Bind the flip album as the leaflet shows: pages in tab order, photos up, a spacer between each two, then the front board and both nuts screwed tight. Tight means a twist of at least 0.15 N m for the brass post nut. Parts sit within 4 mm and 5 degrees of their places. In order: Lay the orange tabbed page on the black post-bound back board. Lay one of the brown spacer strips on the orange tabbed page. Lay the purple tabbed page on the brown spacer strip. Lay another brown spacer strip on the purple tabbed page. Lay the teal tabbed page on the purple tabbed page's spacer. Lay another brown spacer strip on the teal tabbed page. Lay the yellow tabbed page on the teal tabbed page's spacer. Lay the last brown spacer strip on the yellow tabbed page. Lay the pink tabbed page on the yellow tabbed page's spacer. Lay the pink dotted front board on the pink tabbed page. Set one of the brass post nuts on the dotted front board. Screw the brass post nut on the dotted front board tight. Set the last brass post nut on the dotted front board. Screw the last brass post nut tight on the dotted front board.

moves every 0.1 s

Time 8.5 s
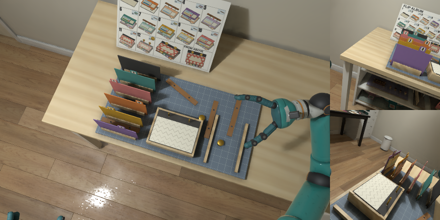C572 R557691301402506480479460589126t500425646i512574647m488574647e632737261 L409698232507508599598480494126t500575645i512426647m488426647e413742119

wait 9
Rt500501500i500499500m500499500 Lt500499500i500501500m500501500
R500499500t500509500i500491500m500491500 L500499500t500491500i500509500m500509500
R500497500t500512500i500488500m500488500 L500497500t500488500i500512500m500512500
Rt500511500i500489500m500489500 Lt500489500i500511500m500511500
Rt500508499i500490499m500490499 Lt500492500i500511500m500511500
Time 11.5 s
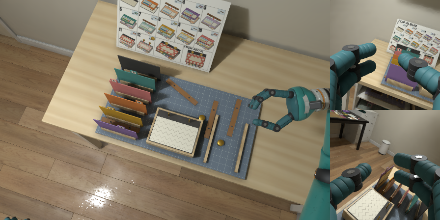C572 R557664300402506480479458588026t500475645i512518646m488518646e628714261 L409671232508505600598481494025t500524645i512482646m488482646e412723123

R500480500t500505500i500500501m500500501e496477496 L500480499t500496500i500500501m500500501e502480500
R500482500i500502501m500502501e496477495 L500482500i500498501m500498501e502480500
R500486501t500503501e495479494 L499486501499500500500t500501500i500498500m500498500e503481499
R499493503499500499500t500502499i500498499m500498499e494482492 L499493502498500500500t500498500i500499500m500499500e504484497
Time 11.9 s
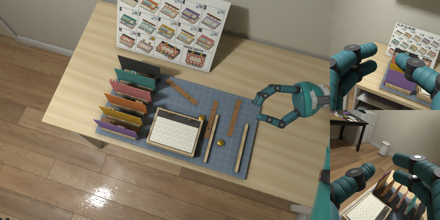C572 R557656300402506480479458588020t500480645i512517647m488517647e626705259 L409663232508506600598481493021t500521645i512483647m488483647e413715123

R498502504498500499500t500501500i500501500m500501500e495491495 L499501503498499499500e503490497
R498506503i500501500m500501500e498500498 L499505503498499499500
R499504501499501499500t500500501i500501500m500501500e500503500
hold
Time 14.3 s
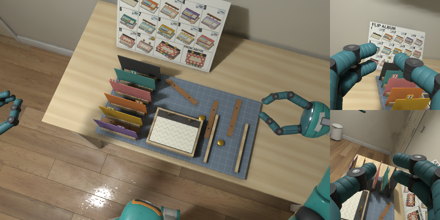C572 R561657300404507529524460588019t500481646i512517646m488517646e600703230 L398664310554508584583480449020t500519645i512482647m488482647e350712211

B525532452
B524529456
B522527461
B519524465
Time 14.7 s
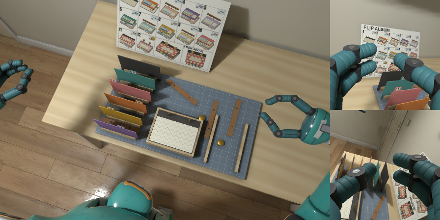C572 R562657300409507541536460584019t500481646i512517646m488517646e591703225 L402664332564508576576480438020t500519645i512482647m488482647e341712240

B516521470
B513517475
B509513481
B506509487
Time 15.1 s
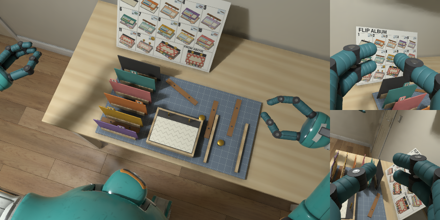C572 R562657300413507548542460581019t500481646i512517646m488517646e586703222 L405664344570508571571480432020t500519645i512482647m488482647e337712257

B504505493
hold
hold
hold
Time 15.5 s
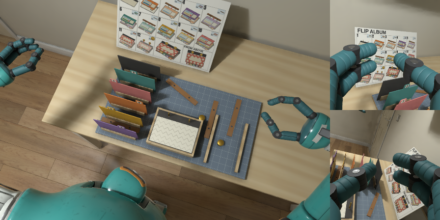C572 R563657300413507549543460581019t500481646i512517646m488517646e585703222 L406664346571508570570480431020t500519645i512482647m488482647e337712260

hold
hold
hold
hold
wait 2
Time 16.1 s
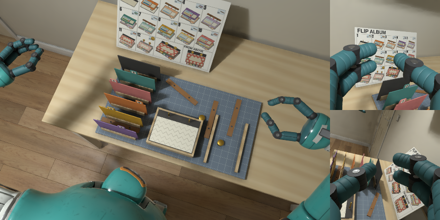C572 R563657299413506549543460581019t500481646i512517646m488517646e585703222 L406664346571508570570480431020t500519645i512482647m488482647e337712260

L502499499499501499500
L505498498499502497500
L508496497498504494500e501500502
L511494496496506491500e500499503
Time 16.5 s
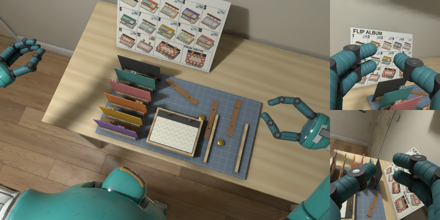C572 R563657299413506549543460581019t500481646i512517646m488517646e585703222 L408663345574506567567475430020t500519645i512482647m488482647e337712260

L513492494495507489500e500499504
L516490493494508487500e501500505
L518488491492510485500e502499507
L518486490490511483500e503499508
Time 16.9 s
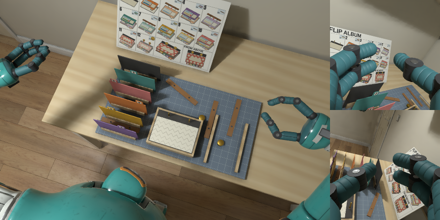C572 R563657299413506549543460581019t500481646i512517646m488517646e585703222 L415659341582497558551457426020t500519645i512482647m488482647e338712263

L518484490488512481500e503499508
L518482489486514479500e503499509
L517480489484515478500e503499510
L515478491482516476500e504499511
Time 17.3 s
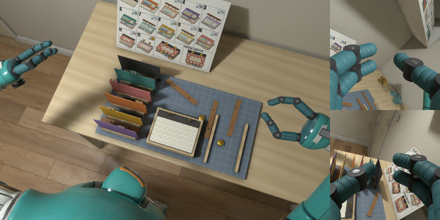C572 R563657299413507549543460581019t500481646i512517646m488517646e585703222 L423651336589482543519430431020t500519645i512482647m488482647e339711267

L513476492480517475500e504499511
L511476494477517474500e505499511
L508477498474518474500e505499512
L505477502472519474500e505498513
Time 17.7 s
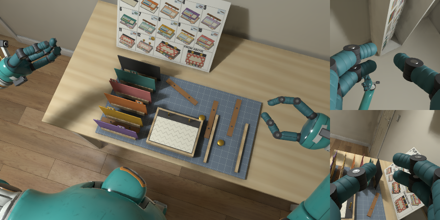C572 R563657299413506549543460581019t500481646i512517646m488517646e585702222 L428641333587463531479413454020t500519645i512482647m488482647e340710272

L503479507469519474500e505498513
L502482512467520474500e505497513
L502487517464520474500e505497513
L502492523462520474500e505497513
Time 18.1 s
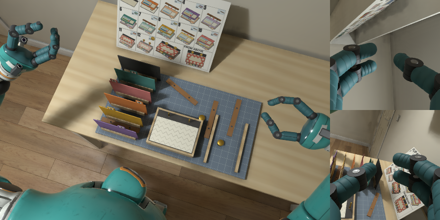C572 R563657299413507549543460581019t500481646i512517646m488517646e585703222 L429631338577443530437424517020t500519645i512482647m488482647e343709277

L504498527460520476500
L507504530458520477500
L510512532457519478500
L514521533455518480500
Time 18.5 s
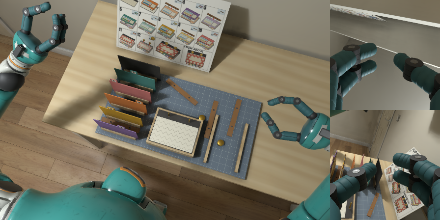C572 R563657299413507549543460581019t500481646i512517646m488517646e585703222 L432632351567442545433477570020t500519645i512482647m488482647e345707283

L518528532454518482500
L521535529453517483500e505493512
L524541524453516485500e507495512
L527546518452515487500e505493512
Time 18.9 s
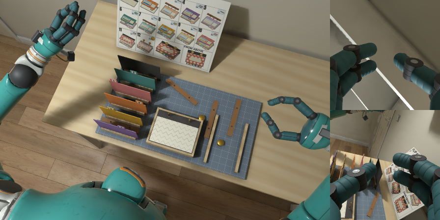C572 R563657299413507549543460581019t500481646i512517646m488517646e585702222 L441647364570463561456546577020t500519645i512482647m488482647e348704289

L528550512451514489500e504491512
L528549505452512490500
L527545501452511491500
L525541497452509491500
